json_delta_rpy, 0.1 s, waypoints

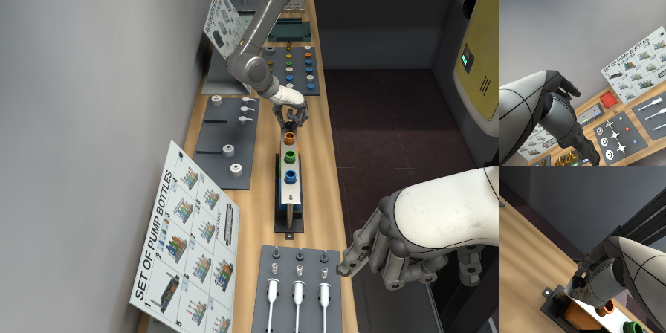R 503 -188 992, -1 -1 -100, -99 -16 1, 16, tips 16 32 135, 26 66 135, 6 63 134, -11 46 60. L 415 538 1388, 0 0 -100, -100 0 0, 74, tips 9 10 133, 16 -112 134, 6 -47 80, -11 -44 72. Base. Camera 550 769 1760, 6 -71 -70, -100 -4 -4

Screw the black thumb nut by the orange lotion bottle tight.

{"right": {"position": {"x": -1.3, "y": -2.5, "z": 0.4}, "rotation": {"roll": 0.5, "pitch": -0.1, "yaw": -14.7}, "grip": 0.00, "thumb": {"thumb_x": 2.1, "thumb_y": 29.2, "thumb_z": -10.3}, "index": {"index_x": -2.8, "index_y": -14.9, "index_z": -5.2}, "middle": {"middle_x": 0.1, "middle_y": -8.7, "middle_z": -4.0}, "ring": {"ring_x": 0.0, "ring_y": 1.1, "ring_z": -0.2}}, "left": {"position": {"x": -1.1, "y": -0.8, "z": 0.7}, "rotation": {"roll": 0.1, "pitch": -0.1, "yaw": 0.0}, "thumb": {"thumb_x": 0.0, "thumb_y": -0.2, "thumb_z": 0.1}, "index": {"index_x": 1.4, "index_y": -0.3, "index_z": 0.6}, "middle": {"middle_x": 0.0, "middle_y": 0.2, "middle_z": 0.5}, "ring": {"ring_x": 0.0, "ring_y": 0.0, "ring_z": 0.2}}, "base": {"forward": 0.0, "left": 0.6, "turn_left": 0.0}}
